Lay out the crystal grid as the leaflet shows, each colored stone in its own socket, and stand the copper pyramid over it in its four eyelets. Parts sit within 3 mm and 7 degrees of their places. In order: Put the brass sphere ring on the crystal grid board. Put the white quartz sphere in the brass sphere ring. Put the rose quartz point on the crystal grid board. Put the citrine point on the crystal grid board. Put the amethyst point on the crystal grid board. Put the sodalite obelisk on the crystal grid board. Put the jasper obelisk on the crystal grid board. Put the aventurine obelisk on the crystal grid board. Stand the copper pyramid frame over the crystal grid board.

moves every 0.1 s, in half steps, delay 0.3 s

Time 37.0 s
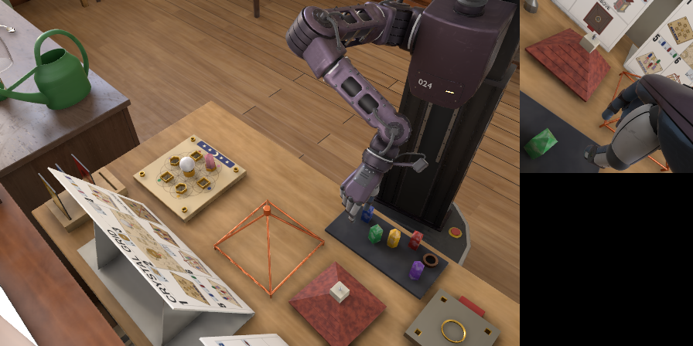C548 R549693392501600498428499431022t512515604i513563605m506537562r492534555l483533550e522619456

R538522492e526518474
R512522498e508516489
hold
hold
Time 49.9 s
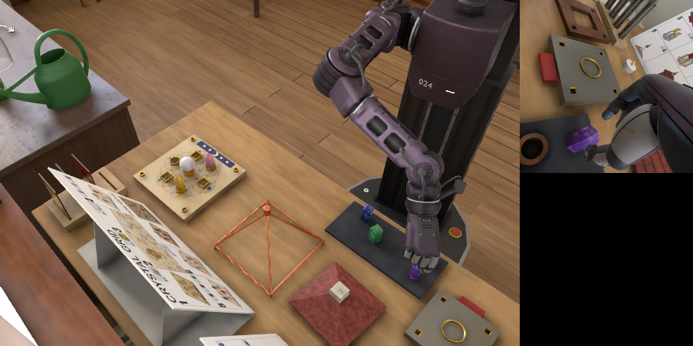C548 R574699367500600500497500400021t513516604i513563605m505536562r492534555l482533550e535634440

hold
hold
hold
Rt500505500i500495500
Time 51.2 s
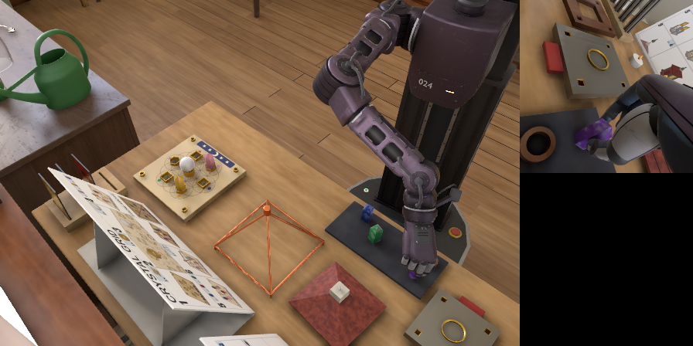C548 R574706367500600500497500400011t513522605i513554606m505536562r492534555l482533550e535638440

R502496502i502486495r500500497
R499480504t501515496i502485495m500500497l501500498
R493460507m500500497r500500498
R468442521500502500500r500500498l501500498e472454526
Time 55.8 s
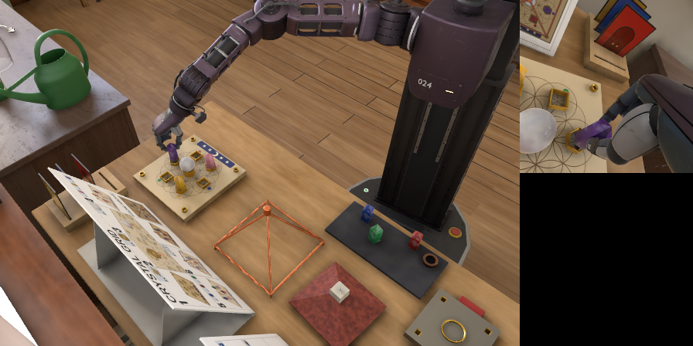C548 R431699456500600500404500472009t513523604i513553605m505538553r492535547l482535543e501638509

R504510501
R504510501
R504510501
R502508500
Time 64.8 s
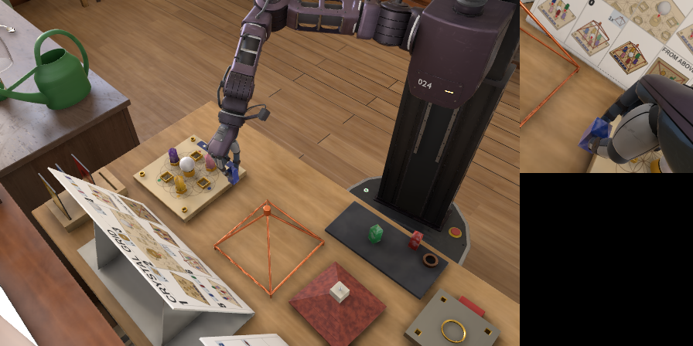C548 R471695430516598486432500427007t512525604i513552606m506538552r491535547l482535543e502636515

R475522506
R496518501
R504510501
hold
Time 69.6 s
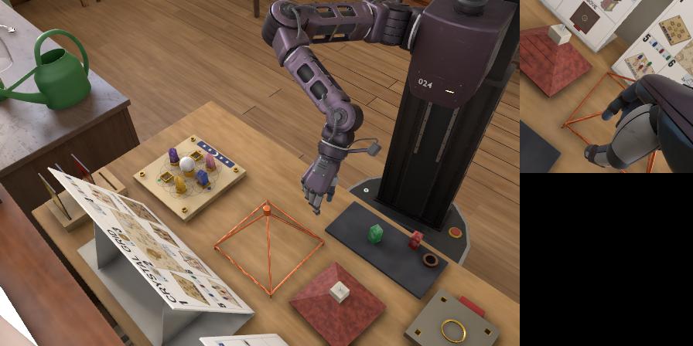C548 R529691397505600495437499423020t512516605i513562606m506536562r492534555l482532550e509625473

R622504473505496505500e587474415
R622504473504496503500e590484421
R613508475502496502500e586494433
R597512479e580500444
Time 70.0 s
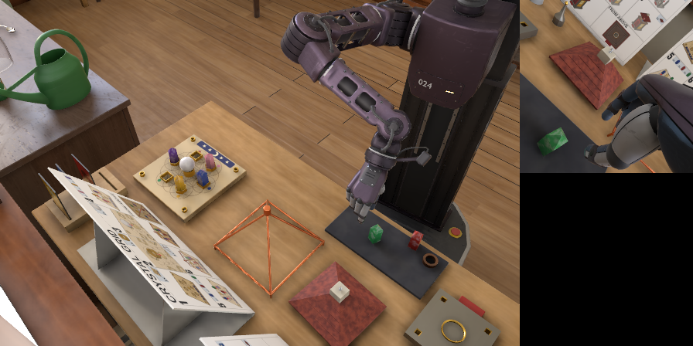C548 R549692392502600497439499421020t512516605i513562606m506536562r492534555l482532550e521623456

R569520485e555514460
R538524492500500500500e526528476
R512522498e502528490
hold
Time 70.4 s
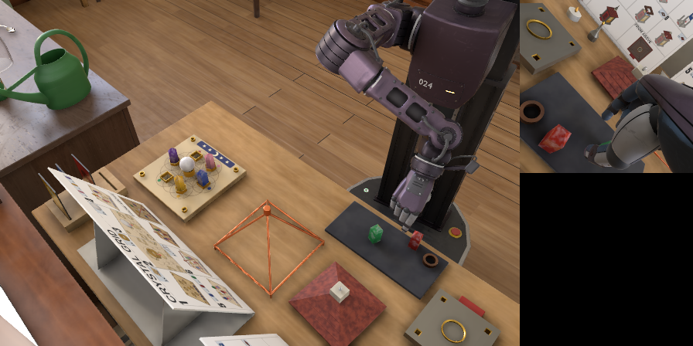C548 R574694386500600500441500419020t512516605i513562606m506536562r492534555l482532550e538620442

R502504502
hold
hold
R500508500
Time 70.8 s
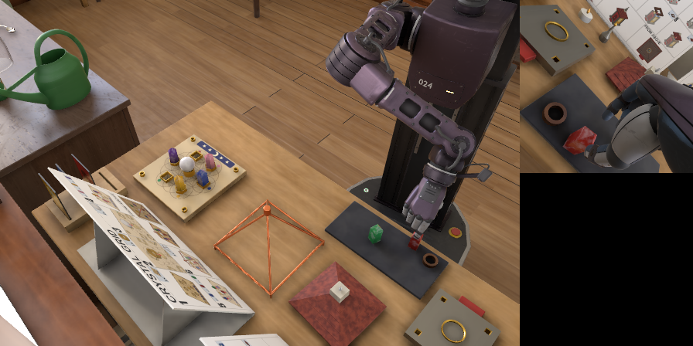C548 R579698385500600500441500419020t512516605i513562606m506536562r492534555l482532550e541625439

R498520502
R500532502e495534495
R500536502e488548496
R500532500
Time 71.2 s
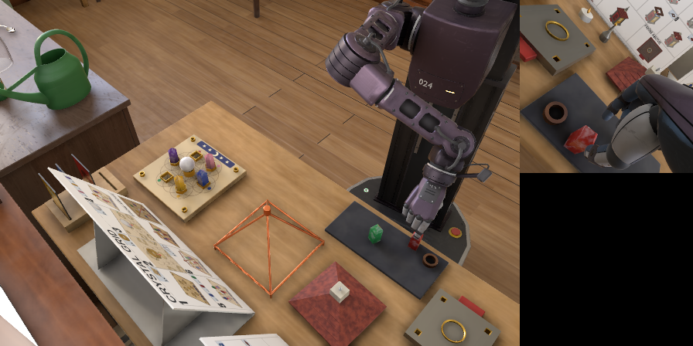C548 R579698385500600500441500419020t512516605i513562606m506536562r492534555l482532550e541625438

R500522500500500500500
R502510500
hold
hold
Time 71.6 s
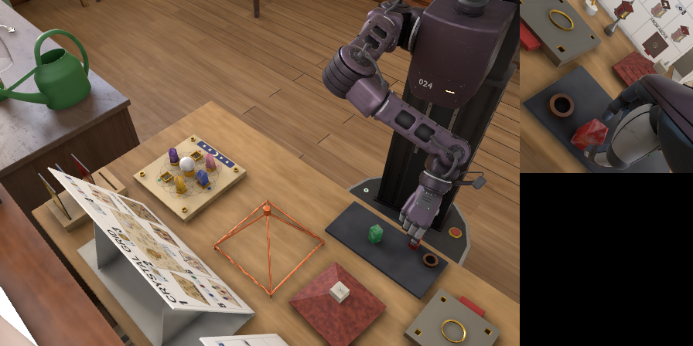C548 R578705385500600500441500419020t512516605i513562606m506536562r492534555l482532550e539632438

Rt500505500i500494500
R502500500
Rt500505500i500494500
Rt500505500i500494500
Rt500504500i500494500
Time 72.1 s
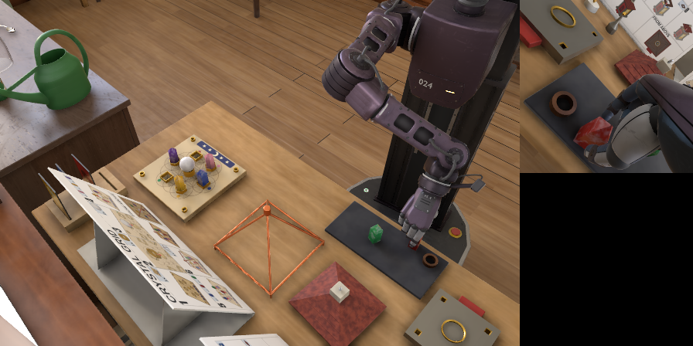C548 R578706385500600500441500419019t512517605i513561606m506536562r492534555l482532550e540633438

Rt500504500i500494500
Rt500501499i500497499
Rt501507498i502492497r500500499l500500499
Rt501513496i502487495m500500498r500500497l501500498
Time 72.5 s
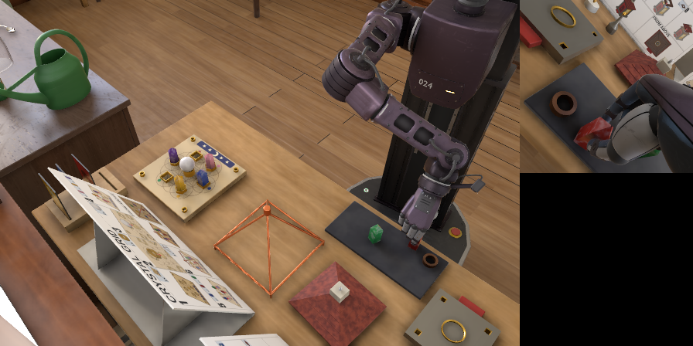C548 R578706385500600500441500419010t512523605i513554606m506536562r492534555l482532550e540633438

Rt502516495i503486495m500500497
R502496502i502487495l501500498
R502480502i502486495m500500497r500500498l501500498e506476501
R498458502m500500497r500500498e501454508
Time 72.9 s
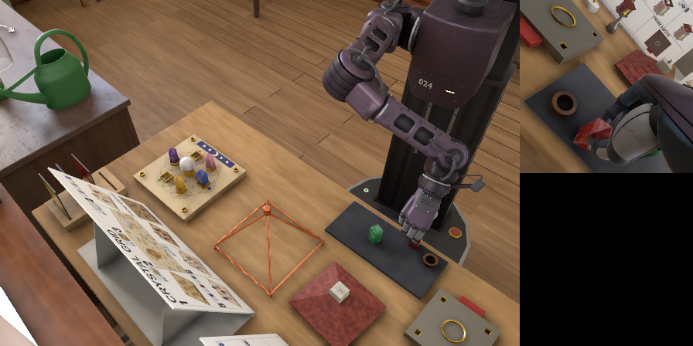C548 R578706385500600500441500419008t512523604i513551605m506536562r492534554l482532549e540633437

R476432508r500500498l500500498e494418523
R451418516e477406543
R419430528m500500497r500500498l500500498e450424561
R399452535502502500500e430456572
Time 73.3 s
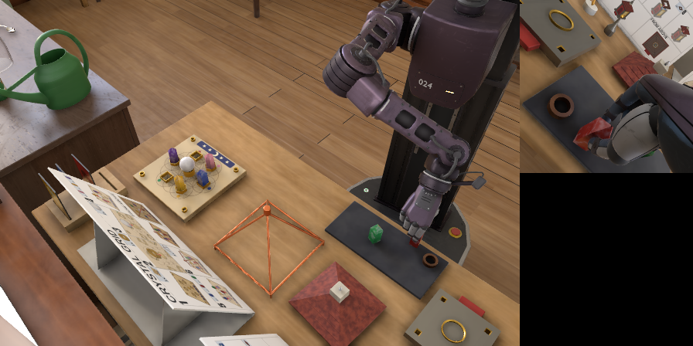C548 R578703385500600500441500419007t513524604i513551605m506536558r492533552l483533547e540629438

R387474539502504500500e421480579
R384482540m500501498r500501498l500501499e422492583
R386486543500504500500e423504589
R389488547500504500500e431506592
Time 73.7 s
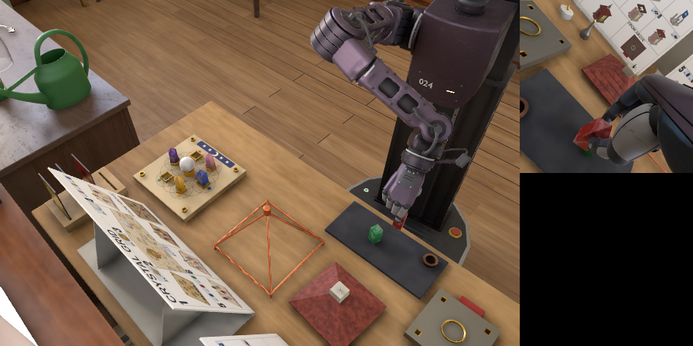C548 R564690390500600500441500419007t513524604i513552605m506537555r492533550l482533545e531615449

R389490549500504500500e441506594
R390492553500504500500e448506597
R392494556e456508598
R394494558502504502500e458524601
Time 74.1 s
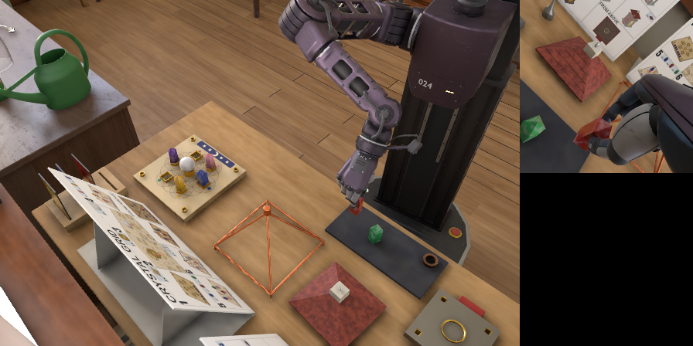C548 R542687398500600500439500421008t513524604i513552605m506537553r492534548l482533544e517615466

R395494562502504502500e461536603
R397498565502506500500
R398500567500504500500
R400500569500504500500e486542601
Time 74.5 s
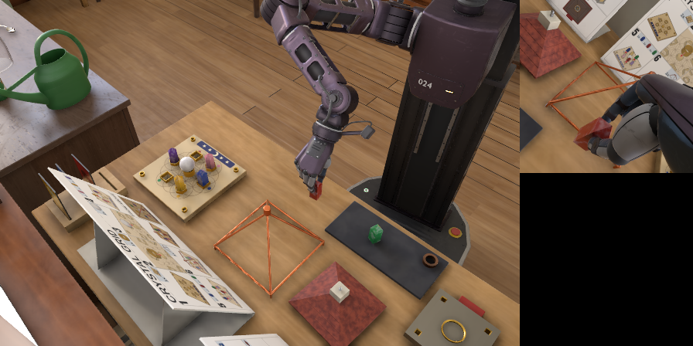C548 R520686409500600500437500422008t513524604i513552605m506538553r492534548l482534544e507617485

R400500571500504502500e491548596
R400500571
R400500571500504502500
R402500569500504500500
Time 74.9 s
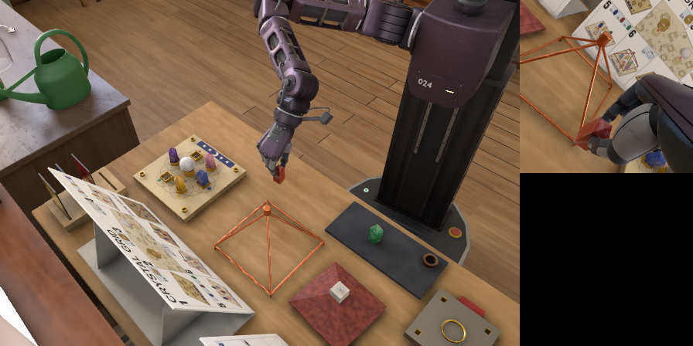C548 R500686422501600500435500424008t513524604i513552605m506538553r492534548l482534544e503625505

R402500569500504500500
R400500569502504500500
R400500571502504502500
R400502571
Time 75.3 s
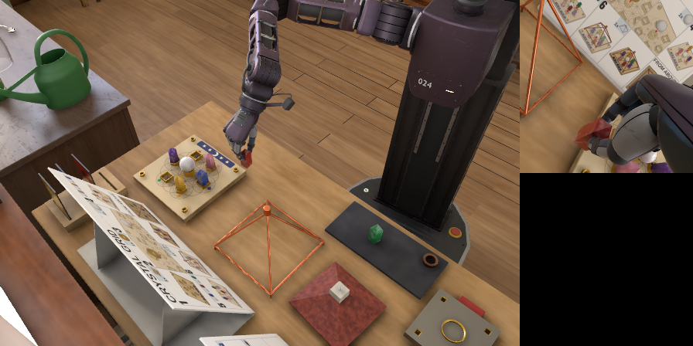C548 R480686437500600500433500426008t513524604i513552605m506538553r492534548l482534544e503632521

R402506569500502502500e504508515
R407516564e500502500
R434538544e497510493
R466558523
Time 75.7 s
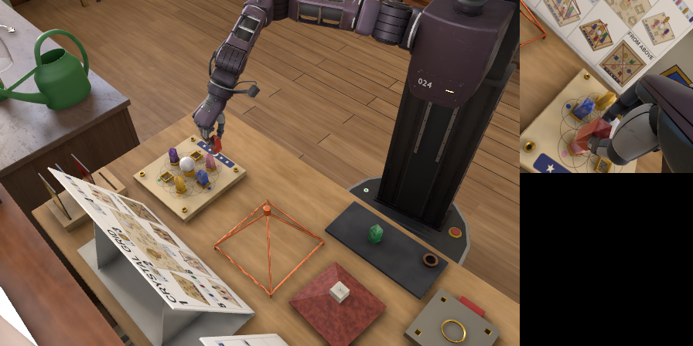C548 R460687450500600500432501427008t513524604i513552605m506538553r492534548l482534544e504636528

R491558509
R500542502
R504520501500502500500
hold
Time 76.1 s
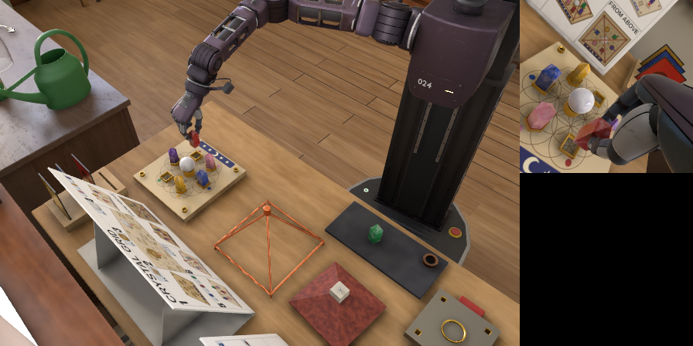C548 R446693460500600500431500427008t513524604i513552605m506538553r492534548l482534544e504638527

hold
hold
R502498498
R502502498498500502500
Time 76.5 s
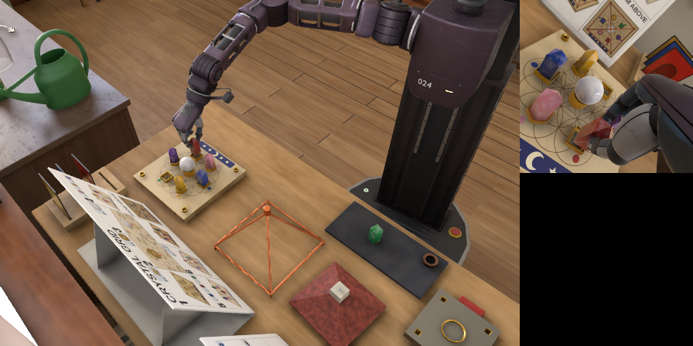C548 R446699460500600500431500428008t513524604i513552605m506538553r492534548l482534544e504639526

R503506496497500504500
R502510498
R502512498
R502512498
R502510498
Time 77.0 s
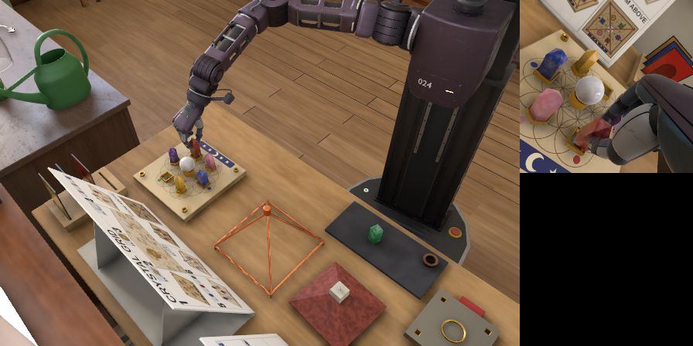C548 R446700460499600499431499428008t513524604i513552605m506538553r492534548l482534544e504639527

R502510500
R504510501
hold
hold
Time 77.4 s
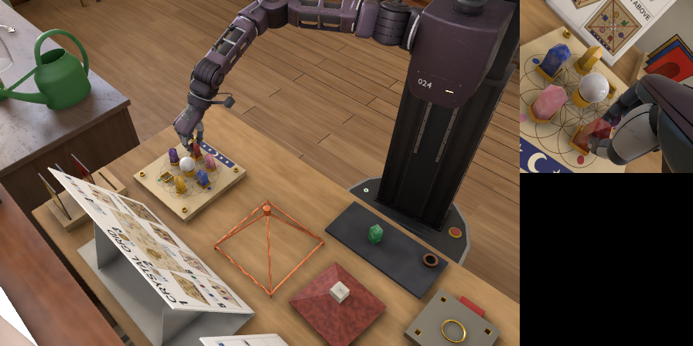C548 R445703460499600499431499428008t513524604i513552605m506538553r492534548l482534544e504640526

hold
Rt501511497i502489496r500501500l500501499
R502498500t500504499i500496499l500501500
Rt500499500i500501500r500499500l500500501
Rt500497500i500503500r500499500l500499501
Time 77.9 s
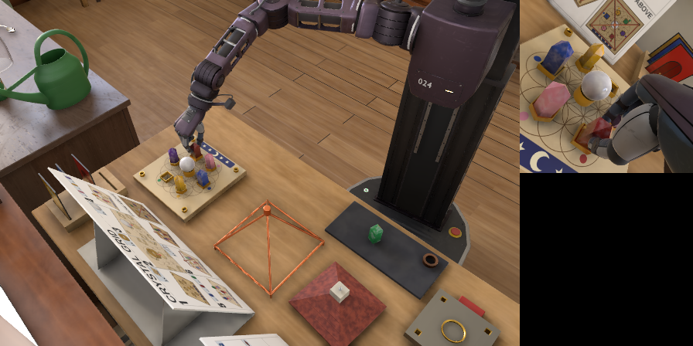C548 R446704460499600499431499428008t513524604i513552605m506538553r492534548l482534544e504640526

Rt500495500i500505500l500499500
Rt500492500i500509500m500499504r500500502l500500501
Rt500495500i500507500m500500505r500501504l500500503
Rm500500505r500500504
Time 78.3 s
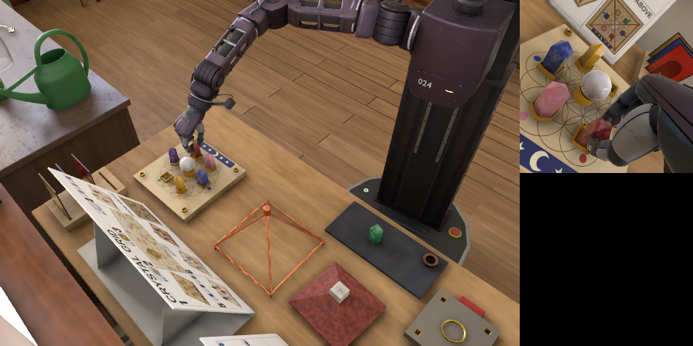C548 R446704460499600499431499428011t512522604i513554605m506538553r492534548l482534544e504640526

Rm499500505
R502488498m499500504r500500502l500500501
R502470498m500500504r500500503l501499503
R518454491500500502500m500500502
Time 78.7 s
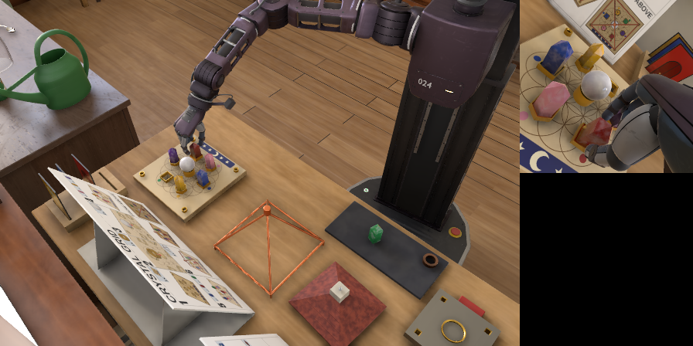C548 R446704460499600499431499428020t512517604i513562605m506537558r492534552l482533547e504640526

R545446475500496502500
R574452457501490504500
R592472444501480506500
R603490439502472511500
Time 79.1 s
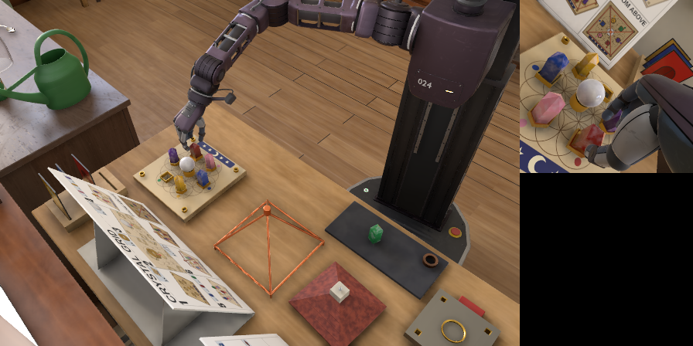C548 R447698459498600499431498428020t512516604i513562605m505537562r492534555l482532549e504639527

R605500438502468511500
R605500438502466512500
R605500436502464512500
R605498438502464512500e492486464
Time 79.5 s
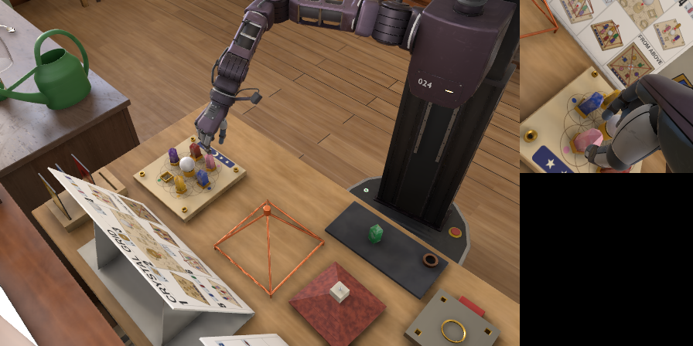C548 R464693448493600499442495419020t512516604i513562605m505537562r492534555l482532550e505638529

R605500438502464511500
R605500438502464511500
R605502438502464512500
R605500438502464512500
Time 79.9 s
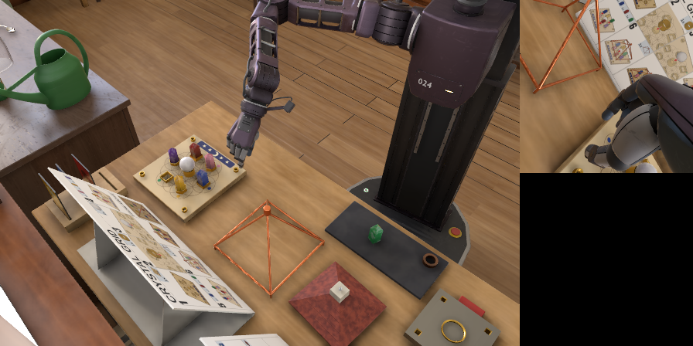C548 R484693436484599499463493407020t512516604i513562605m505537562r492534555l482532550e503637525

R605500440502464512500e496482424
R605498438502464512500e499480417
R605498440502464512500
R603500439502464512500
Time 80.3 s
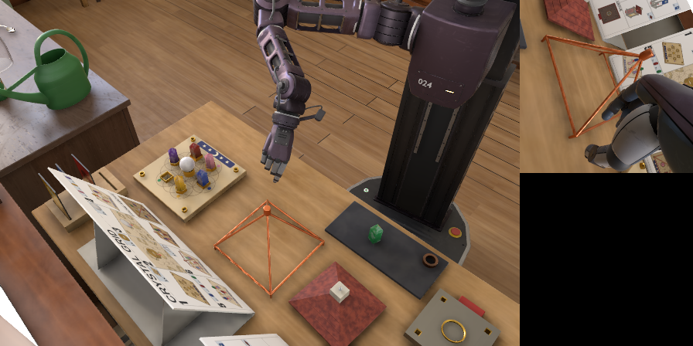C548 R504693424477597496487492401020t512516604i513562605m505537562r492534555l482532550e501635514

R603500439502464512500
R605500440502464512500
R605500440502466512500e528486399
R602500441502468511500e536484400
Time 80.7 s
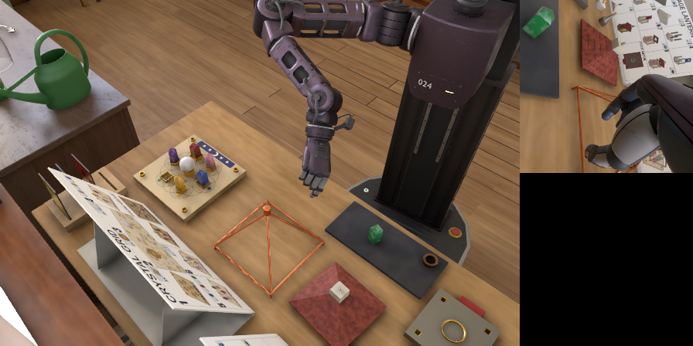C548 R523693411470595491512494401020t512516604i513562605m505537562r492534555l482532550e502632497

R603502439502470511500e542488401
R594506444501478508500e545498410
R583510452499486504500
R558516467500492502500
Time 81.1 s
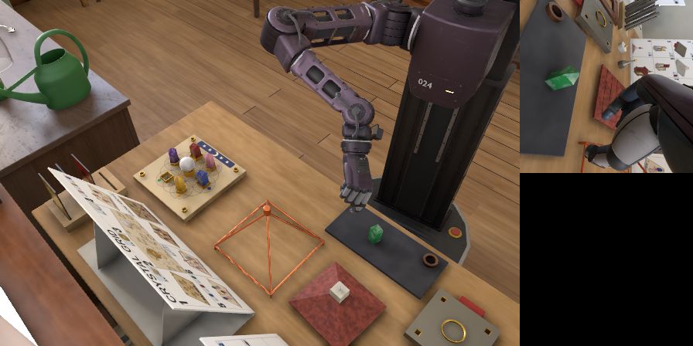C548 R543693399465592485534498406020t512516604i513562605m505537562r492534555l482532550e507629477

R531522485
R511522498
hold
hold
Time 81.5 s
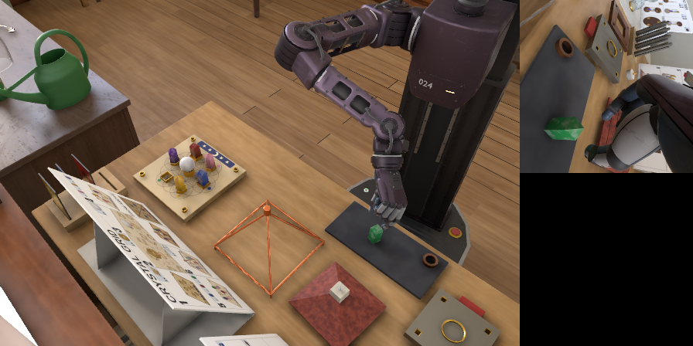C548 R557696391463591483543500410020t512516604i513562605m505537562r492534555l482532550e515630461

hold
hold
R500508500
R500520500
R500532500
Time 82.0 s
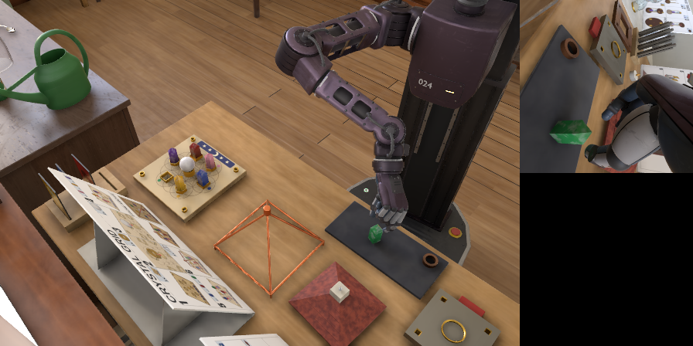C548 R557698391463591482543500410020t512516604i513562605m505537562r492534555l482532550e515633460

R502536498
R502530500
R504520501
R502510500
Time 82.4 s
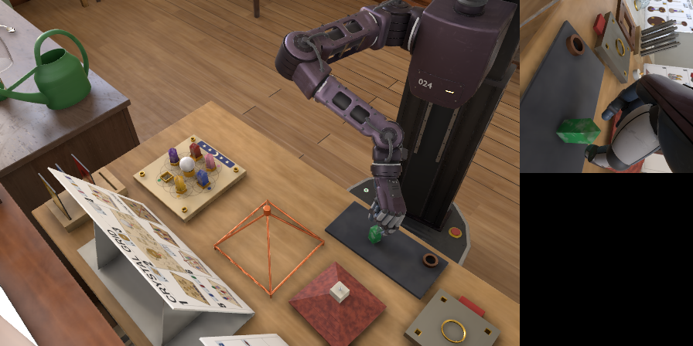C548 R557702391463591483543500410020t512516604i513562605m505537562r492534555l482532550e515635460

hold
hold
hold
Rt501504500i500495500
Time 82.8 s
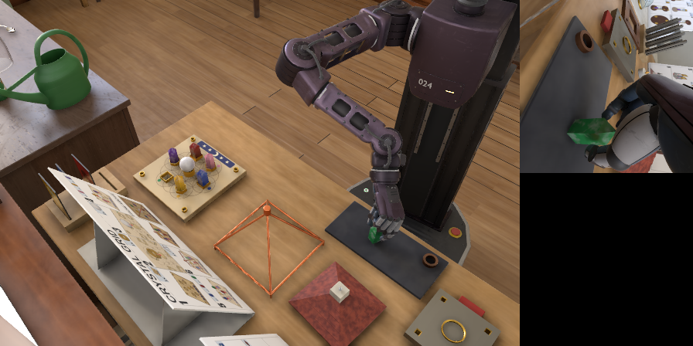C548 R557706391463591482543500410020t512516604i513562605m505537562r492534555l482532550e515639459

hold
Rt500504500i500495500
Rt500503500i500495500
Rt500503500i500495500
Ri500495500
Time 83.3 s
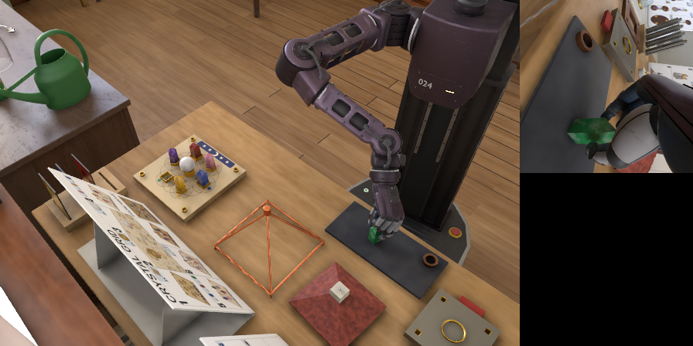C548 R557706391463591482543500410015t513519604i513558605m505537562r492534555l482532550e515639459

Rt500503500i500495500
Rt499503500i500495500
Rt500501500i500497499
Rt500507498i501492497m500500499r500500499l500501499
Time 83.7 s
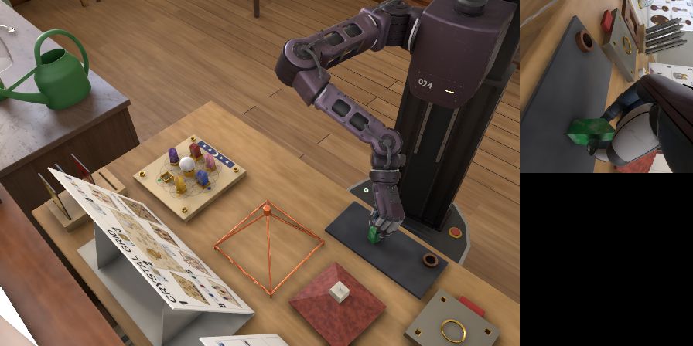C548 R557706391463591482543500410010t513522604i513553606m505537562r492534555l482532550e515639459

Rt501513496i502487495m500500497r500500497l500500498
Rt502515496i503486495
R502496500t501515496m500500497l501500498
R502480500i502486495m500500497r500500498l501500498
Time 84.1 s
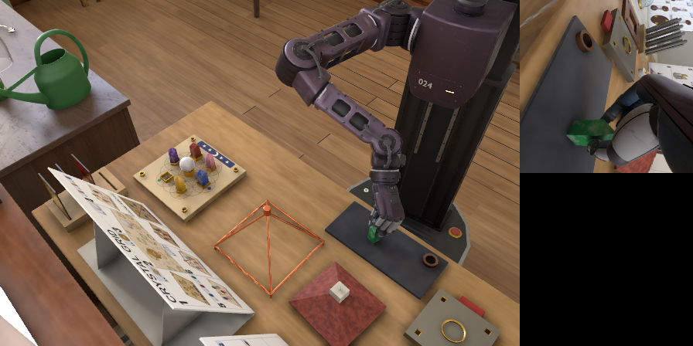C548 R557706391463591482543500410009t513522604i513551605m505537562r492534554l482533549e515639459

R500458502r500500498e501462504
R478438511500502500500t502514496m500500497r499500498l500500498
R450428520500506500500
R420442532500514500500m500500498r500500498l500500498
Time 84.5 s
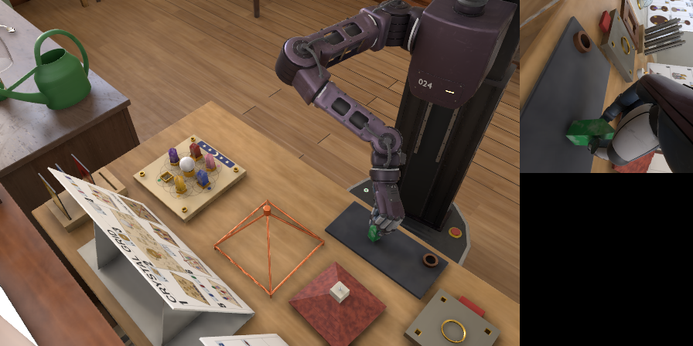C548 R557704391464591482543500410008t512523604i514551605m505537558r492534551l483533547e515638459

R401464539500520500500m500500498r500501498l500501498
R390484543500528500500e465488581
R386490543500532502500e472492576
R388492543502536502500t502515496m500501498r500501499l500501499e477496571
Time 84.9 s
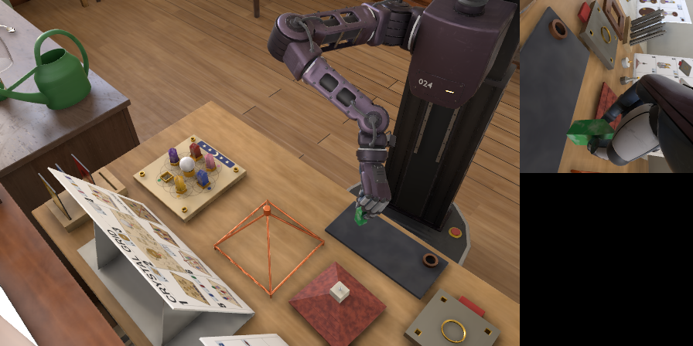C548 R546692395463591484537499407008t513523604i513551605m505537555r492534549l482533545e511629468

R388492543502536502500e481500566
R388492543502536500500
R386492543500536500500
R386492543500538500500
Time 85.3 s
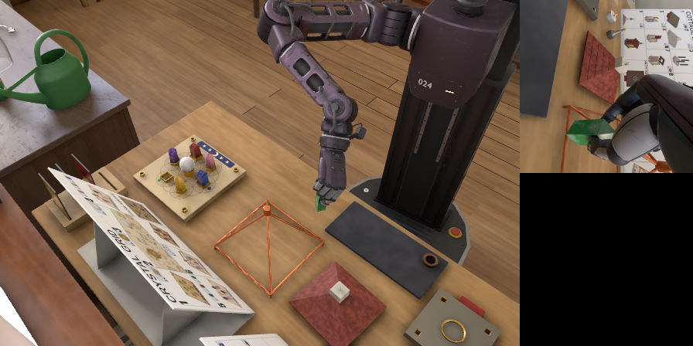C548 R523690404460591493517500401008t513523604i513551605m505538553r492535548l482534543e505627483

R386492543500536502500
R388492541502536502500e496502540
R388492541502536502500e499496534
R388490541500536502500
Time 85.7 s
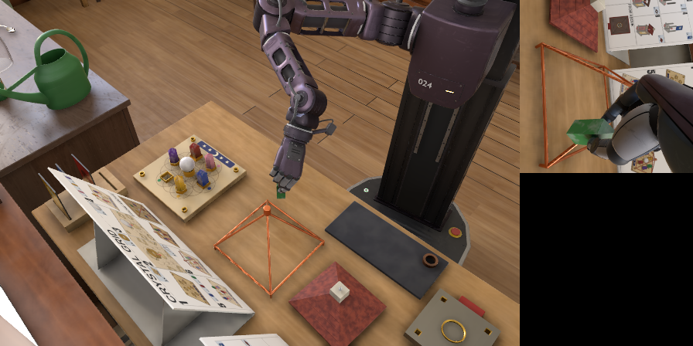C548 R501689413460592503492500400008t513524604i513551605m505538552r492535548l482535543e502629495

R388490543500536502500
R388490543500536500500
R388492543500536500500
R388492541500536502500e500502498
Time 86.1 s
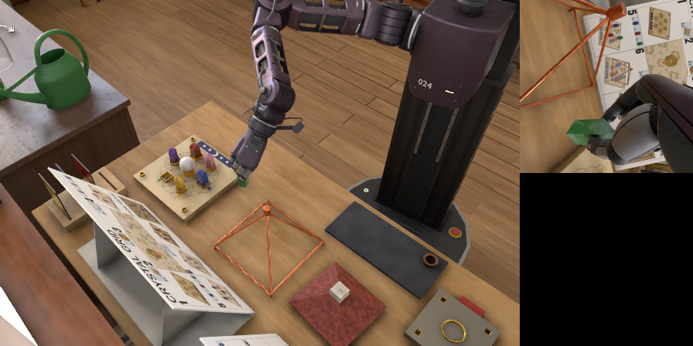C548 R478688421461591513468500405008t513524604i513551605m505538552r492535548l482535543e502629502

R388492541502534502500e500502486
R386490541502534502500e500504474
R388494543500530502500e499508467
R390500541500522502500e500520464
